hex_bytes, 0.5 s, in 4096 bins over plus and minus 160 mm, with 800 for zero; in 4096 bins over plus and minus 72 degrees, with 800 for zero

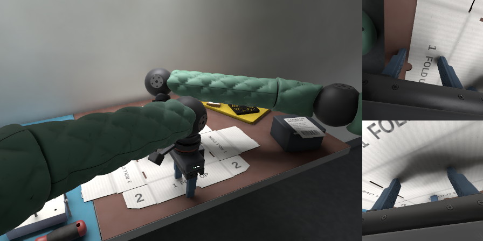R -46 480 642, 10 90 -43, 97 0 23, 90. L 7 483 501, -2 100 5, -42 -6 90, 61. Base. Camera 1317, 0 50 86, 100 0 0

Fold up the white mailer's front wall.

8077FF8028008008002E980286A79E800800800738800800800
